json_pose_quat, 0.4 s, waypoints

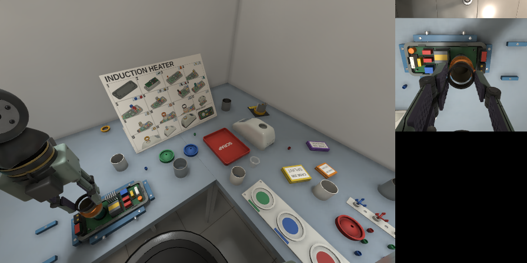R 456 180 116, 0 0 -100, -26 97 0, 39. Base. Camera 234 -27 467, 69 -24 -68, -32 -95 0
{"arm": {"position": [0.456, 0.180, 0.116], "rotation": [0.002, 0.131, -0.991, 0.000], "gripper": 0.039}, "base": [0.000, 0.000, 0.000]}

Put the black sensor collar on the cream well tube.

{"arm": {"position": [0.456, 0.180, 0.104], "gripper": 0.037}}
